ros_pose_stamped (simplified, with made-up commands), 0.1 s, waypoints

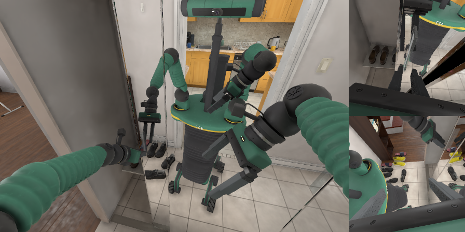R 375 -93 1193, -1 58 -81, 100 -1 -2, 110. L 613 165 1003, 67 -25 -70, -34 -94 0, 21. Base. Camera 121 2 1548, 83 1 -56, 1 -100 0
right_pose: {position: {x: 0.3748, y: -0.0933, z: 1.1935}, orientation: {x: -0.680, y: -0.667, z: -0.209, w: 0.223}}
right_gripper: {position: 0.1100}
left_pose: {position: {x: 0.6131, y: 0.1647, z: 1.0028}, orientation: {x: 0.907, y: -0.160, z: 0.383, w: 0.068}}
left_gripper: {position: 0.0212}
base: {forward: 0.0000, left: 0.0000, turn_left: 0.000}

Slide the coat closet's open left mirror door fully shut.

right_pose: {position: {x: 0.3748, y: -0.0930, z: 1.1934}, orientation: {x: -0.680, y: -0.667, z: -0.209, w: 0.223}}
left_pose: {position: {x: 0.6242, y: 0.1605, z: 1.0027}, orientation: {x: 0.905, y: -0.164, z: 0.386, w: 0.068}}
base: {forward: 0.0001, left: -0.0003, turn_left: -0.001}
